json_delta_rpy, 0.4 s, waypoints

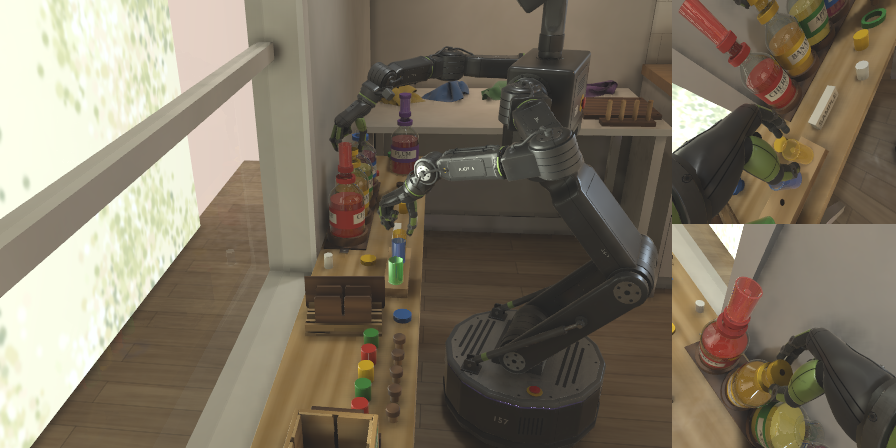R 502 255 232, -1 1 -100, 71 71 0, 37, tips 15 19 125, 24 70 125, 6 71 126, -10 43 56, -22 41 51. L 276 424 101, 0 -1 -100, -97 26 -1, 48, tips 15 -15 124, 23 -78 126, 6 -78 125, -10 -41 66, -22 -39 60. Base. Camera -291 1777 825, 44 -79 -44, -88 -47 -4

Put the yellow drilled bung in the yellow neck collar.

{"right": {"position": {"x": -0.2, "y": 0.1, "z": -5.6}, "grip": 0.57, "thumb": {"thumb_x": 0.0, "thumb_y": -8.0, "thumb_z": -0.1}, "index": {"index_x": 0.0, "index_y": 10.2, "index_z": -0.1}, "middle": {"middle_x": 0.0, "middle_y": 10.0, "middle_z": -0.1}, "ring": {"ring_x": 0.0, "ring_y": -1.5, "ring_z": 3.5}, "little": {"little_x": 0.0, "little_y": -0.5, "little_z": 3.0}}, "left": {"position": {"x": 0.2, "y": 0.7, "z": -26.8}, "rotation": {"roll": 0.0, "pitch": -0.1, "yaw": 0.0}, "grip": 0.36, "thumb": {"thumb_x": 0.1, "thumb_y": -6.3, "thumb_z": 0.0}, "index": {"index_x": 0.0, "index_y": 8.5, "index_z": 0.0}, "middle": {"middle_x": 0.0, "middle_y": 6.9, "middle_z": 0.0}, "ring": {"ring_x": 0.0, "ring_y": 0.0, "ring_z": 0.1}, "little": {"little_x": 0.4, "little_y": 0.4, "little_z": -0.3}}, "base": {"forward": 0.0, "left": 0.1, "turn_left": 0.0}}
